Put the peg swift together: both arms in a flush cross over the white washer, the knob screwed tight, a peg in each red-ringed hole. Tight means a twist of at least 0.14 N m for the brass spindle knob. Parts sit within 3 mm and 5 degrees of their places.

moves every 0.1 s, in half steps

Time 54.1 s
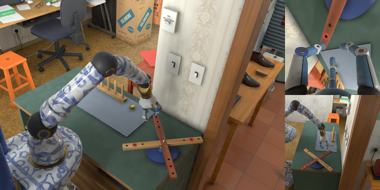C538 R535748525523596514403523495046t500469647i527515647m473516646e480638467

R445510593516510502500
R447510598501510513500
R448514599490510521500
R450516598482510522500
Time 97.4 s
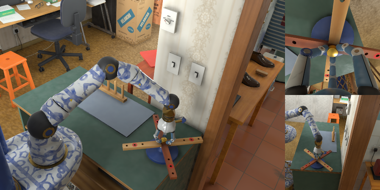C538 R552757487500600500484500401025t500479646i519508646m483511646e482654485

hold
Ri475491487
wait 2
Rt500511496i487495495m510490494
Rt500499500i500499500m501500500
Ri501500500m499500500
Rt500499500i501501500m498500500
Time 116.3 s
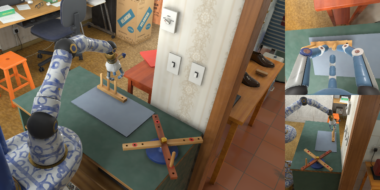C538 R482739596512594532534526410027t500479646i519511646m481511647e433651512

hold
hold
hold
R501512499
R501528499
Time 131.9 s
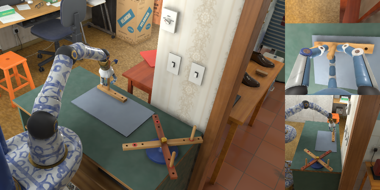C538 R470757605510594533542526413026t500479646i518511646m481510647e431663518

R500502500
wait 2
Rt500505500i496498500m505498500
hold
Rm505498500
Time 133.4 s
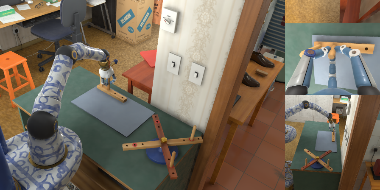C538 R470757605510594533542526413010t500487646i513507646m490506646e431663518

hold
hold
R500486500497500500500
R500470500494500500500
R502444496493500498500
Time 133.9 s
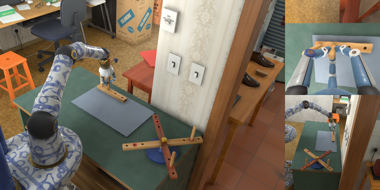C538 R470754605510595531542524413010t500487646i513507646m490506646e431663518

R506422486492502500500
R514420456494506500500
R523432428497512500500e480424461
R529448409499518501500
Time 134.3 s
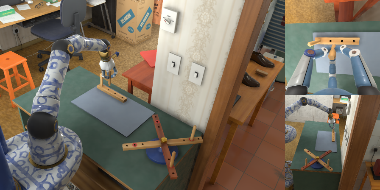C538 R473739597511596527538521410010t500488646i513507646m490506646e429651512

R532462400499522501500
R535474395497522500500
R534480393497522500500
R535486392497522500500
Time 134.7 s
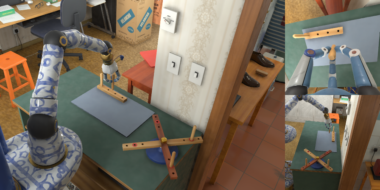C538 R480732576515595526524522405010t500488645i513507646m490506646e426637501

R536490393497522500500
R536490393497522500500
R535490392497524500500
R537492391497524500500
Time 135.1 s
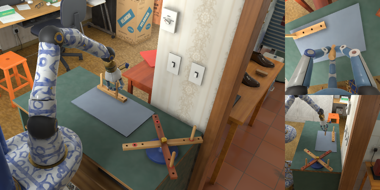C538 R488730554519596523509522403010t500488645i513507646m490506646e426627491

R535492392497522500500
R535492392499522499500
R537490391499522499500
R535492392497522500500
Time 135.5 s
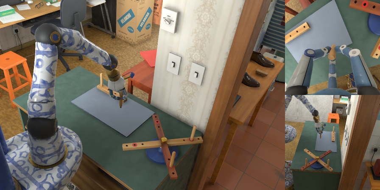C538 R495728531522595520493522403010t500488645i513507646m490506646e428620480

R536492393497522500500
R536494393499524501500
R537494391499524501500
R538498392497522500500i474485481m525487482
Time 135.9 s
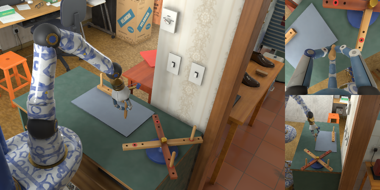C538 R502727509525596516477522405010t500488645i513507646m490506646e430616470

R536502396497522500500
R533510402497520500500
R530516410499520499500
R524524427499516499500
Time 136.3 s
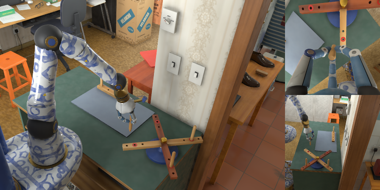C538 R509728490526596512466521409010t500488645i513507646m490506646e434615464

R520530442499514499500
R514534459499510501500t501517490i477486483m522488484
R509534475t501514493i480488487m519490488
R505528487t501513493i481489488m518491489
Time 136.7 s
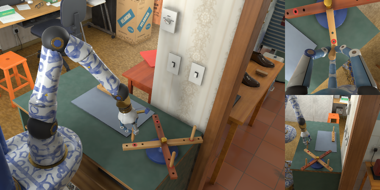C538 R512735479527596510458521412010t500487646i513507646m490506646e440616466

R502518496
hold
hold
hold
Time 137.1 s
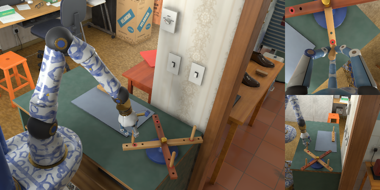C538 R513738478527596509458521412010t500487646i513507646m490507646e441617467

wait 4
R501502501
R504504504
R507504504
R508504506
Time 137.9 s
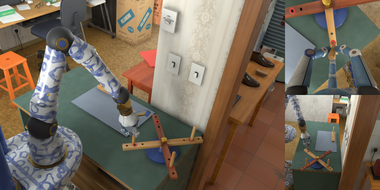C538 R513738479527596509458521412010t500487646i513507646m490507646e442617468

R507506504
R506506506
R507506504499500499500
R507508504
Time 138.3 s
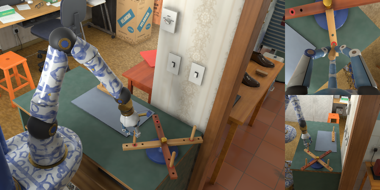C538 R515739480527596509458520412010t500487646i513507646m490507646e444619470

R503510503
R501510501
R500508500
R500510500
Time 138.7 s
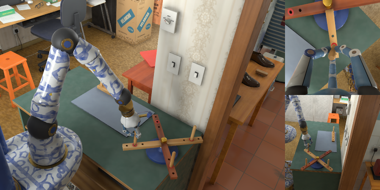C538 R515742480527596509458520412010t500487646i513507646m490507646e446620471

R500510500
R500510500
R500510500
R499512499
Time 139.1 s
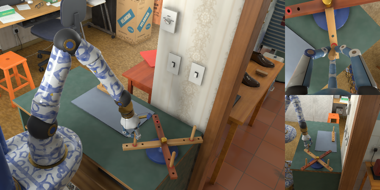C538 R515744480527596509458520412010t500487646i513507646m490507646e447620471

R500510500
R500510500
R500508500
R500504500
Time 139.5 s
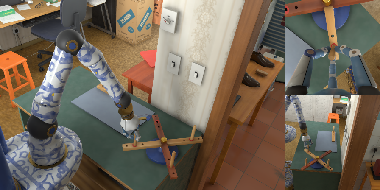C538 R515746480527596509458520412010t500487646i513507646m490507646e449621471

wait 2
Rt501510495i486492491m513493492
Rt500503499i496498498m504498498
Rt500499500i501500500m499500500
Rt500499500i501500500m499501500
Rt500498500i501501500m499501500
Rt500498500i501501500m498501500
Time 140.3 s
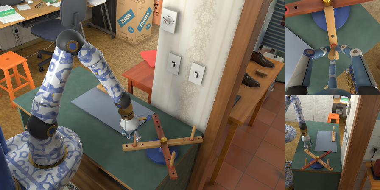C538 R515746480527596509458520412015t500485646i515508646m488508647e449621471

Rt500494500i504503500m494503500
Rm494503500
Ri503501500
hold
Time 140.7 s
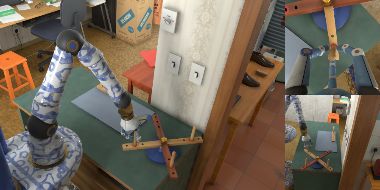C538 R515746480527596509458520412026t500479646i519511646m482511647e449621471

hold
hold
R500486500
R500468500
R500438500
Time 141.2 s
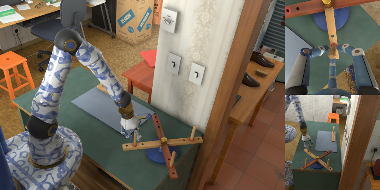C538 R515743480528596509458520412026t500479646i519510646m482511647e447620471

R498416504500498500500
R491406522501490501500i500501500
R479414545503480503500
R470436573503472503500
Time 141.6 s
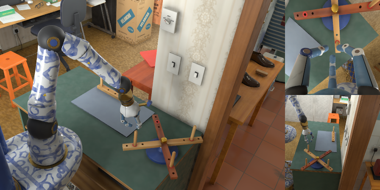C538 R513725485526596512464522409027t500479646i519511646m481511647e435614463

R461460592501470501500
R457480602500470500500
R454490608500470500500
R455496606501472501500
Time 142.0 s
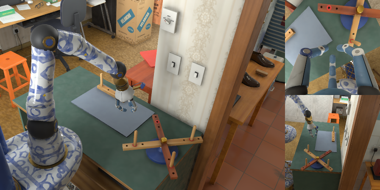C538 R505720505523596518484521404027t500479646i519511646m481511647e430614463

R455500606503472500500
R454504605503470500500
R454506605504470499500
R455506606503470497500
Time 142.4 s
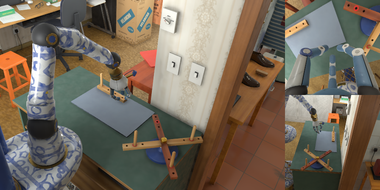C538 R495720528519596522504522403027t500479646i519511646m481511647e428617472

R455506606503470497500
R455506606503472497500
R455506606503472497500
R455506606503472497500
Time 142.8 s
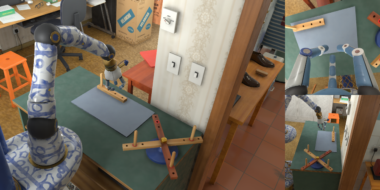C538 R486722550516595526525522406027t500479646i519511646m481511647e427622482

R455506606503470497500
R456506605504470496500
R456506605504470496500
R455508606504472496500
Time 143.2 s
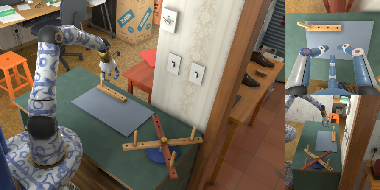C538 R476723572513594530545522413027t500479646i519511646m481511647e425629493

R455510606504472496500
R456514608506472494500
R456516605504472493500
R461522598504472493500
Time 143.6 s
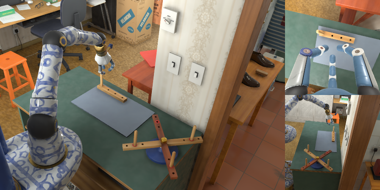C538 R466726594510594534562521424027t500479646i519511646m482511647e425640505

R464528590503474494500
R471536574500478497500
R477538560497482497500
R486540541499488499500
